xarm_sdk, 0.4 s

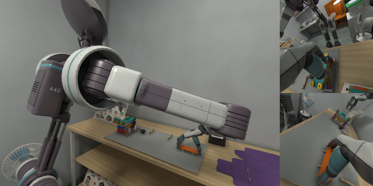R 689 -295 27, 0 1 -100, -16 99 1, 119, tips 22 -15 151, 30 132 152, 6 132 154. L 611 353 201, 1 0 -100, 77 63 1, 12, tips 22 -35 153, 23 -81 155, 9 -54 92. Camera -242 -659 550, 73 67 -14, 68 -73 4
right.set_servo_cartesian([689.4, -295.0, 27.4, 179.6, -0.2, -170.7])
right.set_gripper_position(850)
right.move_thumb(21.6, -14.5, 150.5)
right.move_index(29.9, 131.9, 151.6)
right.move_middle(5.6, 131.8, 153.6)
left.set_servo_cartesian([611.0, 353.1, 200.9, 179.5, 0.1, 129.2])
left.set_gripper_position(88)
left.move_thumb(21.7, -35.0, 153.4)
left.move_index(23.1, -81.0, 155.3)
left.move_middle(8.9, -54.4, 92.4)

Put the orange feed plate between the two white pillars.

right.set_servo_cartesian([685.9, -268.0, 45.9, 179.7, -0.2, -165.8])
right.set_gripper_position(793)
right.move_thumb(21.7, -0.9, 153.6)
right.move_index(29.8, 123.1, 154.2)
right.move_middle(5.6, 123.6, 154.6)
left.set_servo_cartesian([611.0, 353.3, 200.8, 179.5, 0.1, 129.2])
left.set_gripper_position(87)
left.move_thumb(21.9, -34.2, 153.4)
left.move_index(23.1, -80.9, 155.3)
left.move_middle(8.9, -54.4, 92.6)
